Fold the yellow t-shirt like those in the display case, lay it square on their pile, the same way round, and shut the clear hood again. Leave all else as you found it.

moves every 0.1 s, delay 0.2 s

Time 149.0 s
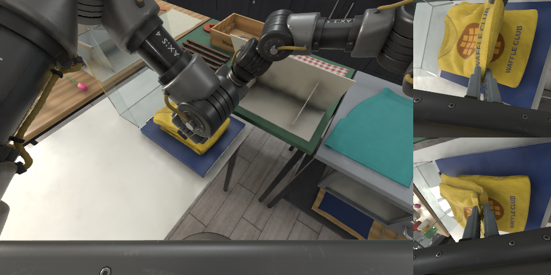C556 R505619369453587512572547449008e588538330 L487619344488582557572546449007e462514324 E500556

R509510493 L510510493501501498500
R509510493500500499500 L510510493
R509510494 L509510493500501498500
R509509494499500499500 L508509494501501498500
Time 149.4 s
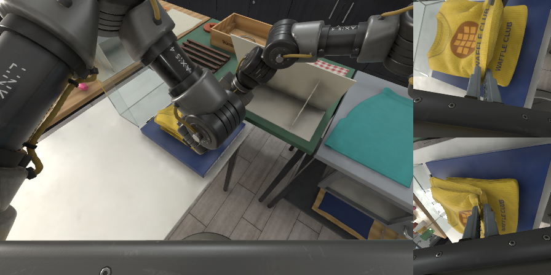C556 R508623366453588512573546449008e591539330 L491623341490581558572546448007e467518323 E500556

R508508494 L507509494
R507507495 L507507495
R505506496 L506505496500500499500
R504504497 L504504497
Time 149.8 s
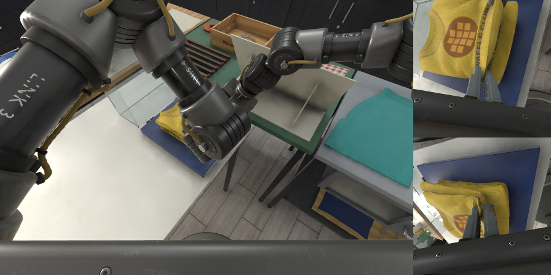C556 R512626364454588511573545448008e594541329 L494627339492581558573545448007e472522323 E500556

R502502498500500499500 L501502498500500499500
hold
hold
hold
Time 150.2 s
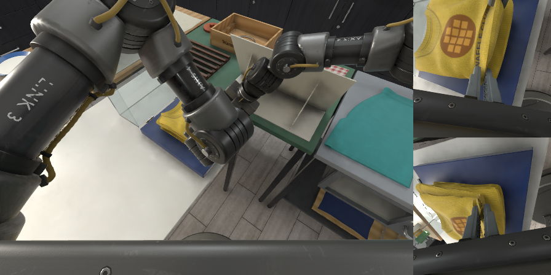C556 R513628363454588511573544448008e596542328 L495628338493581559573544448007e473524322 E500556

R499499501500500500506 L499500501500500500507
R497498502500500500520 L498499502500500500521
R496498503 L496498503
R496498503500500500534 L496497503500500500517
R496498502 L496497502
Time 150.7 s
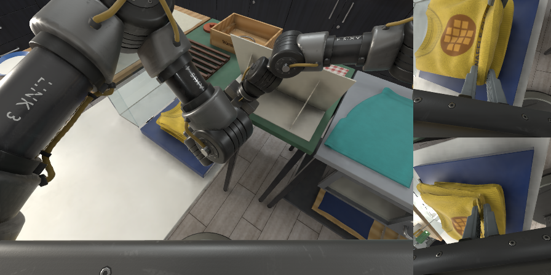C556 R513627364454588511573544448008e595542329 L495628338493581559573544448025e473524323 E500556

R496498502 L497498502
hold
L499499501
hold
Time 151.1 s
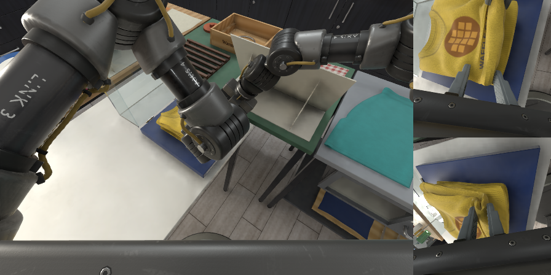C556 R511627365454588511573544448025e594542329 L493627339493581559573544448042e471523323 E500556

hold
hold
R502500499499499498500 L501500499499500498500e499497500
R503499498498499497500 L503500498498499497500
R504499497497500496500 L504500497496499496500
